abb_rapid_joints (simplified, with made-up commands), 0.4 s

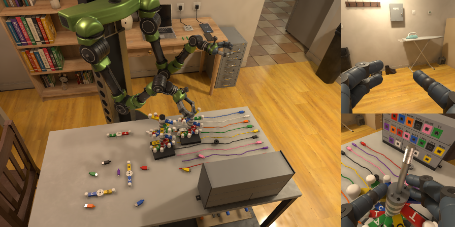R joints -16 15 127 19 -85 87, 635 -72 965, 86 -12 -50, -1 -98 21, 27, tips 0 -23 145, 12 19 146, -12 22 147. L joints 28 9 141 34 -71 68, 570 437 1099, 81 58 -2, 58 -81 -14, 43, tips 0 31 145, 12 -30 146, -12 -30 146. Torso joints 460. Base. Camera 1066 -825 1837, -42 56 -72, 78 62 2
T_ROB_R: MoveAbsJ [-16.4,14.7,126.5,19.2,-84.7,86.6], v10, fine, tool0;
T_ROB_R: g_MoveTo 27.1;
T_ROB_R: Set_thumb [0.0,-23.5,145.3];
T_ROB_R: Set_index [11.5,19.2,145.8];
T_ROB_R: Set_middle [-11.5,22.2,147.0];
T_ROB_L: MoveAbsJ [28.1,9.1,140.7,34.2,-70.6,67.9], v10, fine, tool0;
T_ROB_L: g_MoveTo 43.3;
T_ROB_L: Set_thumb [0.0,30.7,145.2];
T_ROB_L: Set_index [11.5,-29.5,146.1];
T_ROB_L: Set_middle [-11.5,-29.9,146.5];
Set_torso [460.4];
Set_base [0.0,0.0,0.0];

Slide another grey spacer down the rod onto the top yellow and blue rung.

T_ROB_R: MoveAbsJ [-16.3,14.8,126.4,19.2,-84.8,86.6], v10, fine, tool0;
T_ROB_R: g_MoveTo 35.7;
T_ROB_R: Set_thumb [0.0,-28.3,144.9];
T_ROB_R: Set_index [11.5,24.5,145.8];
T_ROB_R: Set_middle [-11.5,27.0,147.2];
T_ROB_L: g_MoveTo 43.7;
T_ROB_L: Set_thumb [0.0,31.0,145.3];
T_ROB_L: Set_index [11.5,-29.1,146.0];
T_ROB_L: Set_middle [-11.5,-29.1,146.4];
Set_base [0.1,0.1,0.0];
